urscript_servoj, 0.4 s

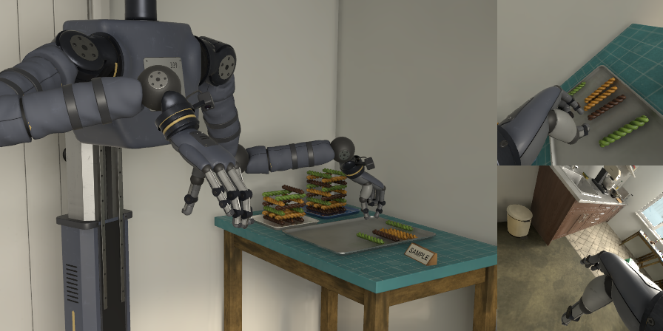R joints 37 69 -36 125 -129 76 -133, 490 -307 283, 0 0 -100, 100 0 0, 96, tips 15 -12 123, 21 106 124, 4 106 125, -13 107 122, -28 104 102. L joints -15 30 43 90 14 -66 30, 311 680 67, -1 0 -100, -44 -90 0, 10, tips 15 -29 124, 15 -65 126, 6 -43 74, -10 -40 66, -22 -39 59. Torso joints 790. Base. Camera 1151 -1181 541, -56 81 -16, 82 57 0
servoj([0.6509, 1.2019, -0.6252, 2.1818, -2.2446, 1.3316, -2.3253]) # right
rq_move(0) # right
set_thumb([0.015, -0.012, 0.123]) # right
set_index([0.021, 0.106, 0.124]) # right
set_middle([0.004, 0.106, 0.125]) # right
set_ring([-0.013, 0.107, 0.122]) # right
set_little([-0.028, 0.104, 0.102]) # right
servoj([-0.2660, 0.5159, 0.7490, 1.5793, 0.2454, -1.1438, 0.5301]) # left
rq_move(228) # left
set_thumb([0.015, -0.029, 0.124]) # left
set_index([0.015, -0.065, 0.126]) # left
set_middle([0.006, -0.043, 0.074]) # left
set_ring([-0.010, -0.040, 0.066]) # left
set_little([-0.022, -0.039, 0.059]) # left
set_torso([0.790])
set_base([0.000, 0.000, 0.0000])

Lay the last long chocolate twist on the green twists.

servoj([0.6499, 1.2038, -0.6245, 2.1835, -2.2439, 1.3309, -2.3243]) # right
servoj([-0.1285, 0.5225, 0.6396, 1.4454, 0.1623, -1.0900, 0.5674]) # left
set_index([0.015, -0.066, 0.126]) # left
set_middle([0.007, -0.044, 0.074]) # left
set_ring([-0.010, -0.040, 0.065]) # left
set_base([0.000, 0.000, -0.0005])
